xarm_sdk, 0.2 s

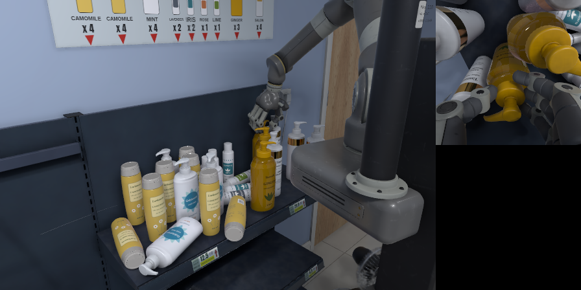R 706 -126 226, 24 5 -97, -1 100 5, 41, tips 0 -29 175, 30 14 174, 0 35 178, -30 30 178. Base. Camera -368 568 601, 86 -38 -33, -41 -91 -3
arm.set_servo_cartesian([706.2, -125.9, 226.2, 177.1, 14.0, -179.9])
arm.set_gripper_position(230)
arm.move_thumb(0.0, -29.3, 174.8)
arm.move_index(30.3, 13.9, 173.7)
arm.move_middle(0.0, 35.3, 178.2)
arm.move_ring(-30.3, 29.8, 177.7)
base.move(0.0, 0.0, 0.0)

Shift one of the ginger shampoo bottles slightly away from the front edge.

arm.set_servo_cartesian([707.0, -126.8, 230.1, 177.4, 14.1, -179.9])
arm.set_gripper_position(149)
arm.move_thumb(0.0, -3.7, 164.7)
arm.move_index(30.3, 13.0, 173.5)
arm.move_middle(0.0, 11.5, 172.3)
arm.move_ring(-30.3, 12.6, 172.8)
